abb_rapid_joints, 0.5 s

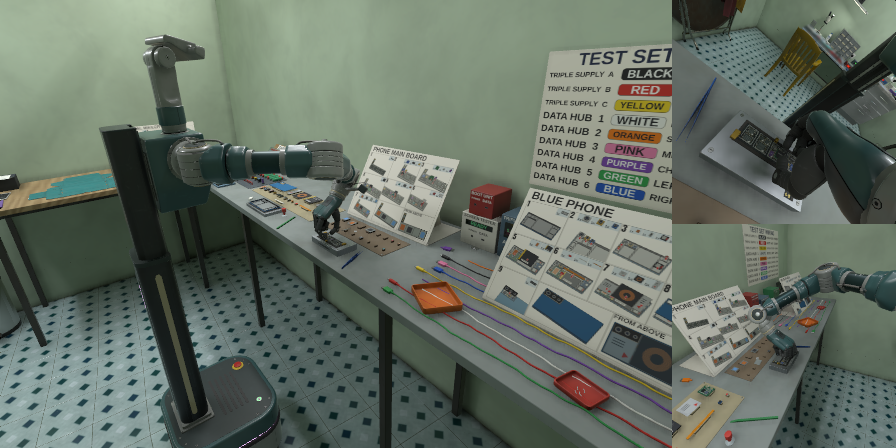R joints 92 43 -114 90 -64 98 41, 431 -212 32, -4 -3 -100, -100 -5 4, 4, tips 18 33 106, 18 61 108, 6 43 74, -10 40 66, -21 39 60. Torso joints 694. Base. Camera -192 -1189 565, 51 76 -39, 82 -58 -5
MoveAbsJ [91.8,43.0,-113.6,90.0,-63.5,98.4,40.6], vmax, fine, tool0;
g_MoveTo 3.8;
Set_thumb [17.8,33.1,106.5];
Set_index [18.3,60.5,107.9];
Set_middle [6.4,43.2,73.7];
Set_ring [-9.5,40.4,65.9];
Set_little [-21.0,38.8,59.7];
Set_torso [694.3];
Set_base [0.0,0.0,0.0];

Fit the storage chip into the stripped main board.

MoveAbsJ [94.0,38.0,-116.7,92.7,-76.7,103.7,18.6], vmax, fine, tool0;
g_MoveTo 1.0;
Set_thumb [17.8,35.1,106.9];
Set_index [18.3,58.8,108.0];
Set_middle [6.5,43.1,74.5];
Set_ring [-10.0,40.3,66.3];
Set_little [-21.2,39.3,60.0];
Set_torso [693.1];
Set_base [0.0,-0.1,0.0];
